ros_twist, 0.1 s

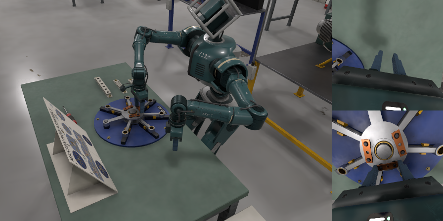R 456 45 76, 0 0 -100, 18 -98 1, 55. L 406 429 140, 0 0 -100, 42 91 0, 28. Base. Camera 765 1191 955, -30 -74 -60, -94 34 4

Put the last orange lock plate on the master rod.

right_twist: {linear: {x: 0.000, y: 0.000, z: 0.000}, angular: {x: 0.00, y: 0.00, z: 0.00}}
right_gripper: {position: 0.066}
left_twist: {linear: {x: 0.000, y: 0.000, z: 0.000}, angular: {x: 0.00, y: 0.00, z: 0.00}}
left_gripper: {position: 0.028}
cmd_vel: {linear: {x: 0.000, y: 0.000}, angular: {z: 0.00}}
